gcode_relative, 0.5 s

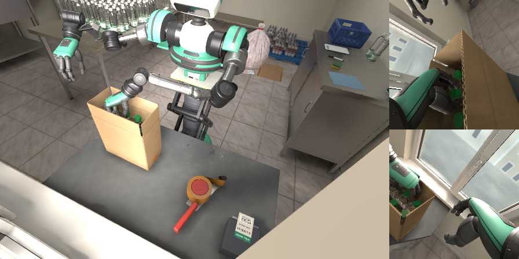R 512 -333 360, 12 11 -99, 96 23 14, 54, tips 15 13 124, 24 82 125, 6 82 125, -10 41 66, -22 39 60. L 552 -121 239, 24 6 -97, -42 91 -5, 20, tips 15 -28 124, 24 -61 125, 6 -66 126, -10 -43 56, -22 -42 50. Base. Camera 967 372 792, -66 -23 -72, -41 91 8

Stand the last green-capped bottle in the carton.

T1 G91 G1 X0.0 Y0.0 Z0.0 A0.0 B0.0 C0.0 S54.0
T2 G91 G1 X0.2 Y0.4 Z-16.1 A0.0 B-0.1 C0.0 S4.8
T2 M100 (thumb) 0.9 -4.3 -2.1
T2 M100 (index) -0.1 2.2 -1.3
T2 M100 (middle) -0.4 2.7 -2.2
